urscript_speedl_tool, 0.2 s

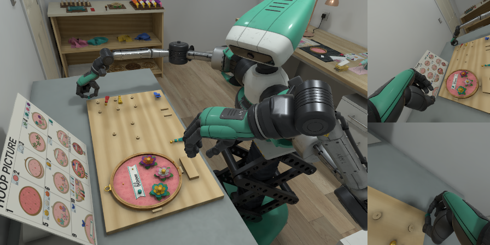R -409 648 987, -1 100 -1, -98 -1 -22, 1, tips 17 34 106, 19 56 108, 7 44 66, -9 40 58, -21 40 53. L 63 347 365, -23 97 11, 88 26 -40, 12, tips 15 -33 125, 21 -60 125, 4 -60 126, -12 -61 122, -28 -63 109. Base. Camera 1504, 4 61 79, 100 -6 0

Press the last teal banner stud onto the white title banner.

speedl(in_tool([0.156, -0.057, -0.087, 0.00, 0.00, 0.11]), a=5) # right
rq_move(255) # right
set_thumb([0.000, 0.000, 0.000]) # right
set_index([0.000, 0.000, 0.000]) # right
set_middle([0.000, 0.000, -0.006]) # right
set_ring([-0.002, 0.005, -0.005]) # right
set_little([-0.001, 0.003, -0.006]) # right
speedl(in_tool([0.000, 0.000, 0.000, 0.00, 0.00, 0.00]), a=5) # left
rq_move(223) # left
set_thumb([0.000, 0.000, 0.000]) # left
set_index([0.000, 0.000, 0.000]) # left
set_middle([0.000, 0.000, 0.000]) # left
set_ring([0.000, 0.000, 0.000]) # left
set_little([0.000, 0.000, 0.000]) # left
set_base([0.000, 0.000, 0.00])
